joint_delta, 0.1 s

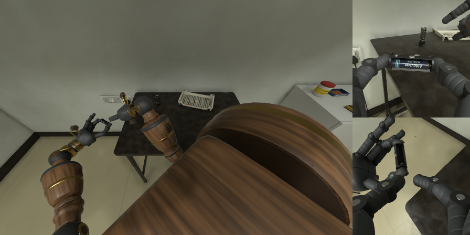R joints 15 -2 119 19 -84 98, 632 -144 199, 72 36 -59, 15 -92 -37, 9, tips 0 -17 143, 23 97 134, 0 10 143, -23 97 134. L joints 35 -9 54 82 -70 -1, 696 -84 150, 26 -97 0, -97 -26 -1, 49, tips 0 34 144, 23 -81 144, 0 -33 146, -23 -81 144. Torso joints 683. Camera 106 -56 671, 47 -48 -74, -71 -70 0

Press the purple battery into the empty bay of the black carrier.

R558456483362358401515t500495502i500503498m500510504r500503498 L500499501499500501485t500474492i500500500m500540485r500500500
